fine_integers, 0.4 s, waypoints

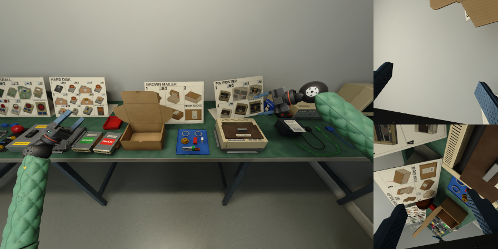R 730 -381 260, 46 67 -59, -60 -26 -76, 80. L 663 554 240, 77 -51 38, 56 27 -78, 110. Base. Head 0 40. Camera 143 -1 627, 76 0 -65, 0 -100 0
73001,-38141,26040,-19528,10151,-1372,8000,66278,55356,23971,-2765,12716,-13880,11000,0,0,0,-15,6979

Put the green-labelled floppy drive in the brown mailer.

77814,-43825,23667,-21274,8539,-3632,8000,65905,56182,22989,-6968,9198,-16615,11000,5,19,5,-9,6978
